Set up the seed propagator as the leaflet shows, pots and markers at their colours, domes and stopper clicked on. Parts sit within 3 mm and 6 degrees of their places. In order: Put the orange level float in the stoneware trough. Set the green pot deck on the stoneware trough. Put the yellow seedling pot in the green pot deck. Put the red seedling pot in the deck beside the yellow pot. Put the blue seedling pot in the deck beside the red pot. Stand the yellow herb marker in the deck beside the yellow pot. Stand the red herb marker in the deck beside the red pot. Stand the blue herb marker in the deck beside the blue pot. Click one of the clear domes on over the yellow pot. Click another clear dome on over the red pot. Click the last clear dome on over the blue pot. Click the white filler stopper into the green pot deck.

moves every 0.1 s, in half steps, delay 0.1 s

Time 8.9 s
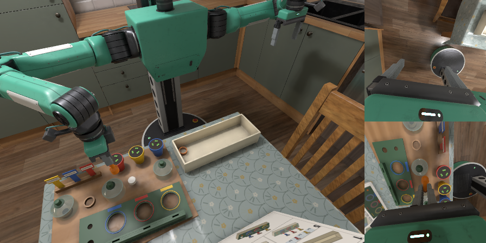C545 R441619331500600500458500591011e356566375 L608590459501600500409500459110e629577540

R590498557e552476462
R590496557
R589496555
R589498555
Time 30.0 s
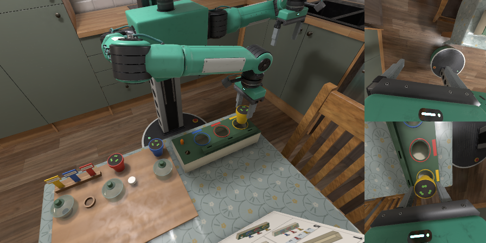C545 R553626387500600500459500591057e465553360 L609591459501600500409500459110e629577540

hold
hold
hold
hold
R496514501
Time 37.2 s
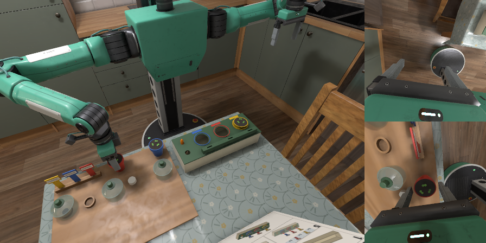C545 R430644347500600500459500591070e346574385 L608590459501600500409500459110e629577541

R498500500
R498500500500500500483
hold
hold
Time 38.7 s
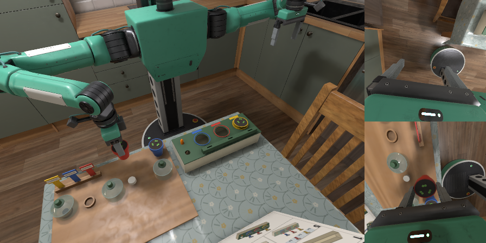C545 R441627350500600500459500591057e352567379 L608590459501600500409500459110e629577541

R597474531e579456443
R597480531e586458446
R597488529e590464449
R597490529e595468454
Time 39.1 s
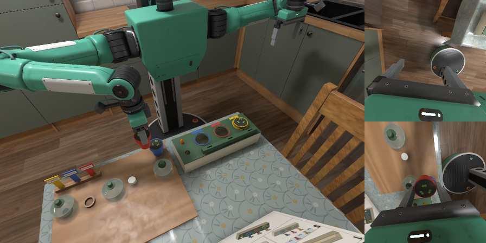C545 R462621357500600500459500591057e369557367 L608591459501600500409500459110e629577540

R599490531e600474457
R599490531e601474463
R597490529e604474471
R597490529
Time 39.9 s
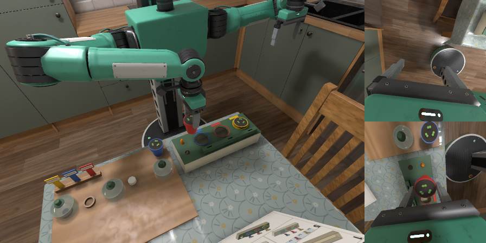C545 R505618370499600500459499591057e414547353 L609591459501600500409500459110e629577541

R595502530e604498503
R591512528e601506506
R571530522
R545542514
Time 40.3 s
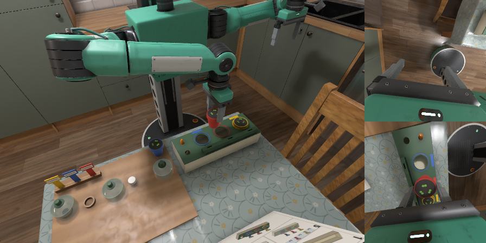C545 R528619377499600501459499591057e440547354 L609591459501600500409500459110e629577541

R519538507
R504524501
R498510500
R498504500
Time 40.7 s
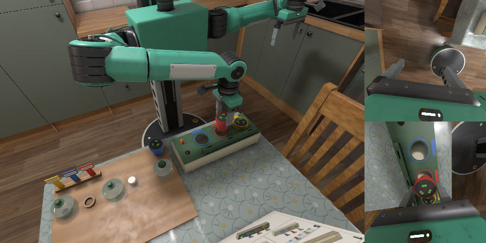C545 R533627378500600501459499591057e444550354 L608591459501600500409500459110e629577540

hold
R496500501
hold
hold
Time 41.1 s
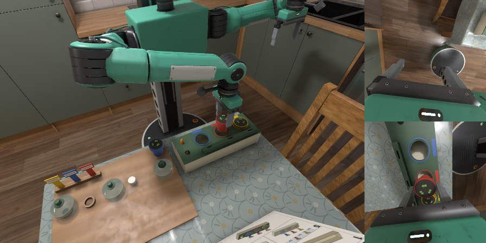C545 R533627378500600501459500591057e444551354 L609591459501600499409500459110e629577541

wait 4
R496498501
hold
hold
hold
R498512498
R498528498
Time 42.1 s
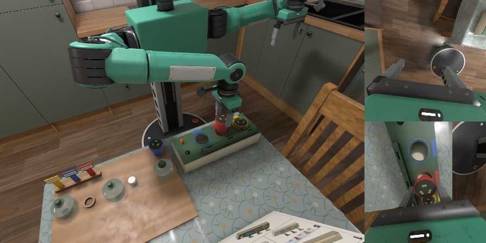C545 R532627378500600501459500591057e444551354 L609591459501600499409500459110e629577541

R498544498
R498550500
R498542500
R498528500
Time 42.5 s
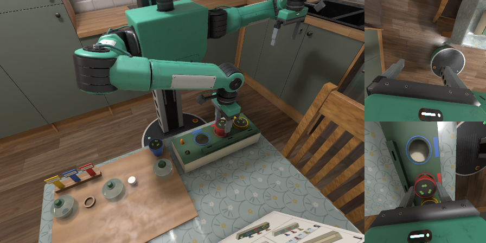C545 R532636377500600501459499591057e445555353 L609591459501600500409500459110e629577541

R496520503
R496514503
R498506500
hold
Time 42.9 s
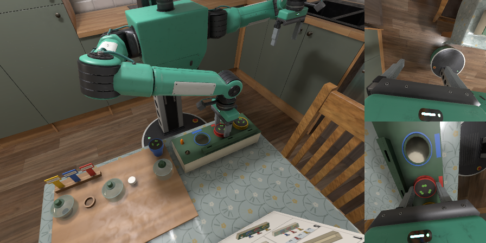C545 R532641378500600501459499591057e446558352 L609591459501600499409500459110e629577541

hold
R498500500500500500510
hold
hold
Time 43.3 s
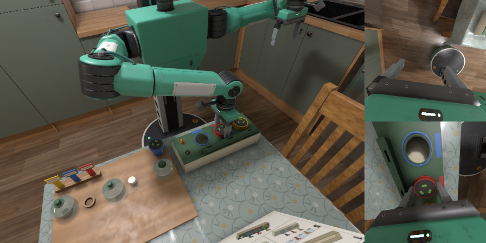C545 R532642377500600501459499591067e446559352 L609591459501600499409500459110e629577541

hold
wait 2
R496484501
R492470499
R469458496e467472500
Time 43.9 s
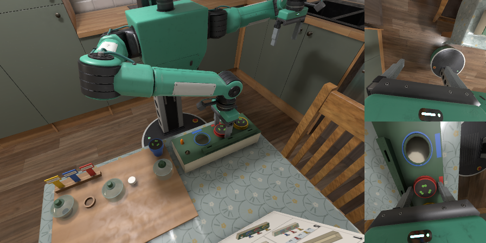C545 R532641377500600501459499591067e446558352 L609591459501600500409500459110e629577541

R439454491500500500503e438468497
R416464485e418478495
R403480483e406488495
R401488481500500500500
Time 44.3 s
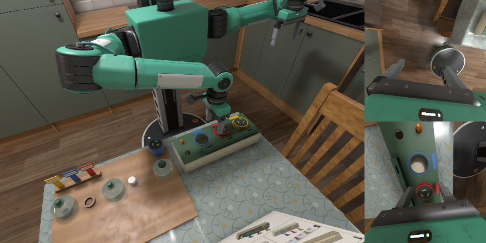C545 R521632375500600500459500591070e433552352 L609591459500600499409500459110e629577541

R401490481
R399490482
R399490482500500500503
R399492482e400502522
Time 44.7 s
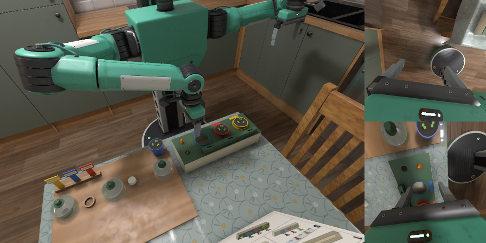C545 R500630371501600500459500591070e410552352 L609591459500600499409500459110e629577541

R399494482
R401496481
R403504483
R422518486
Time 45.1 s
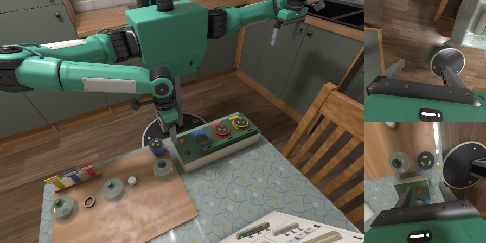C545 R479629366501600500459500591073e387554358 L609591459500600499409500459110e629577541

R445532490
R473532495e483512507
R492522499
R500510502
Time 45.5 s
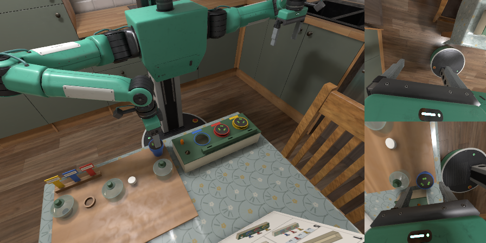C545 R466635364501600500459500591073e375559363 L608590459501600500409500459110e629577541

R500504502
R498502500
R498500500
hold
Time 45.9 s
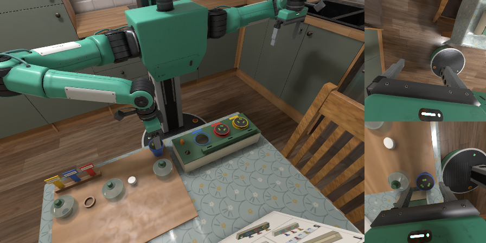C545 R467636364500600500459500591073e375559363 L608591459501600500409500459110e629577541

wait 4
R500500502
hold
hold
R498498500
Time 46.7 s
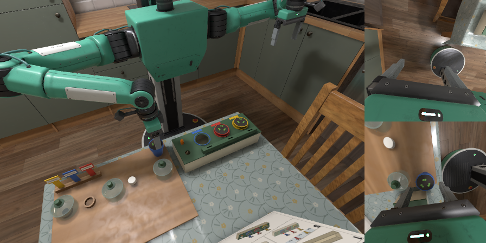C545 R467636364500600500459500591073e375559362 L608591459501600500409500459110e629577541

hold
R498506500
R498516502
R496528503
R496532501
R496528501
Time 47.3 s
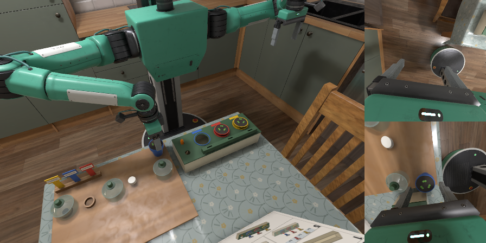C545 R467640364500600500459500591073e376561362 L608591459501600499409500459110e629577541

R498518500498500500497
R498510502
R498504502
hold
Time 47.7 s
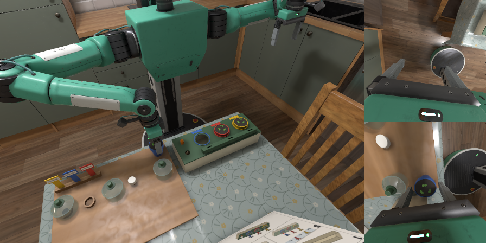C545 R467645364500600499459501591070e377563361 L608591459501600500409500459110e629577541

R498498500500500500483
hold
hold
hold
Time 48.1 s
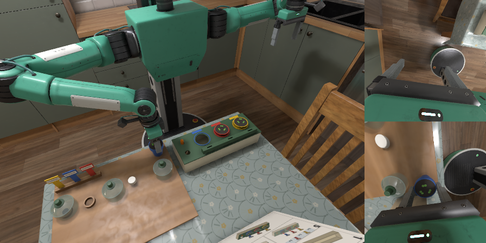C545 R467645364500600499459500591057e377563361 L608591459501600500409500459110e629577541

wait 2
R498486502
R498468502
R500440502
R506420501e497466509
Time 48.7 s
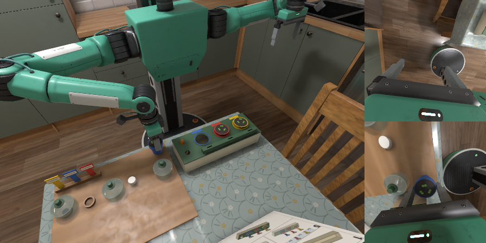C545 R466640364500600499459500591057e376562361 L608591459501600500409500459110e629577541

R527416503e524452500
R552422507
R577442508502500500500
R591464510
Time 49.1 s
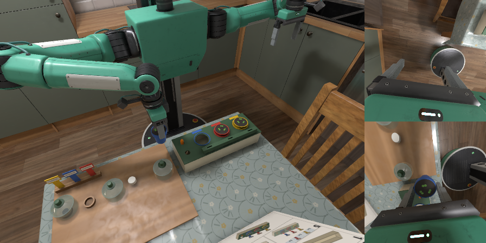C545 R475623364500600499458500591057e380553361 L608590459501600500409500459110e629577541

R597482511
R597490511e606476477
R597496511
R593502509
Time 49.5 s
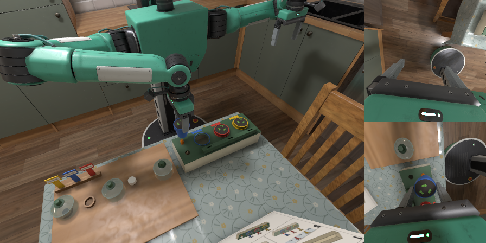C545 R496620367500600500459499591057e402547355 L609591459501600500409500459110e629577540

R577518508
R554530504
R527528501
R506520501
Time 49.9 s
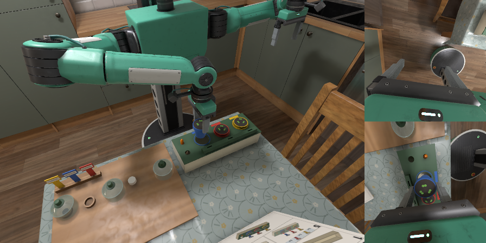C545 R511625368500600501459499591057e420548353 L609591459501600500409500459110e629577541

R496510503500500500500
R496504503
R498502500
hold
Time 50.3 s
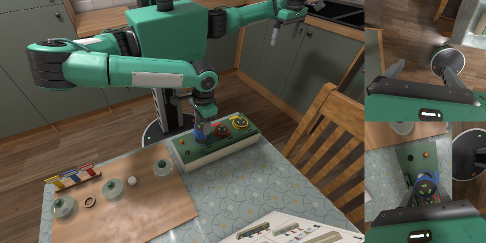C545 R512627368500600501459499591057e422550352 L608591459501600499409500459110e629577541

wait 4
R496498501
hold
R496498501
hold
hold
R498512500
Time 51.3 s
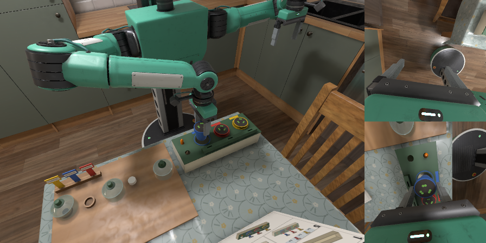C545 R511627368500600501458499591057e421550352 L609591459501600499409500459110e629577541

R500530500
R500546500e511518494
R500550500
R498542500
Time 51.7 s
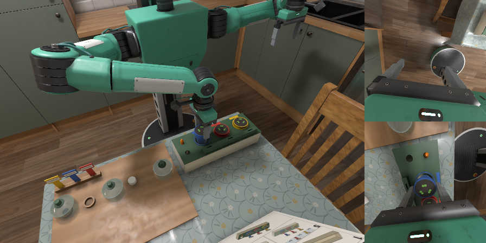C545 R512633368500600501459499591057e423552351 L609591459501600499409500459110e629577541

R496530503
R496518503
R498514502
R498506500
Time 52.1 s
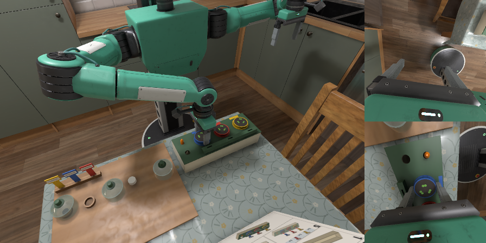C545 R512641368500600501458499591057e424556350 L609591459501600500409500459110e629577541

hold
hold
R498500500500500500510
hold
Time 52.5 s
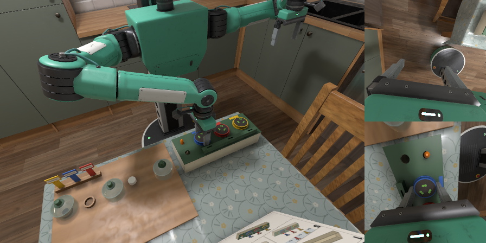C545 R512641368500600501458499591057e424557350 L609591459501600499409500459110e629577541

hold
hold
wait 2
R496482501
R489466498500500500496
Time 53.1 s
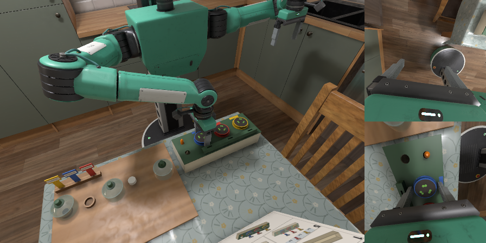C545 R512642368500600501458499591067e424557350 L609591459501600499409500459110e629577541

R459456489
R429456480500500500497
R408466472e401486514
R397480470500500500496e394494519
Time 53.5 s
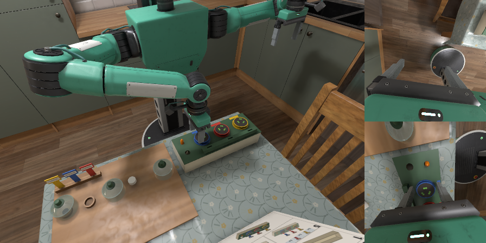C545 R504634366500600500459500591060e414553352 L609591459500600499409500459110e629577541

R395486468e391504524
R393488469500500500496e390514530
R393490469e391516536
R395492468500500500496e398520541
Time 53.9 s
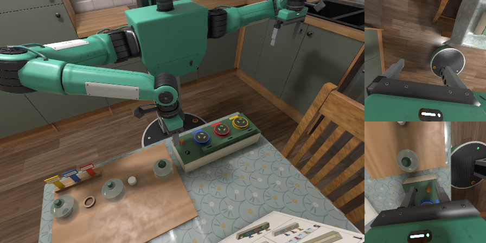C545 R482630358500600500458500591052e390554357 L609591459500600499409500459110e629577541

R395490468e403522546
R395490470500500502496e406520552
R395488470
R395490468500500502496
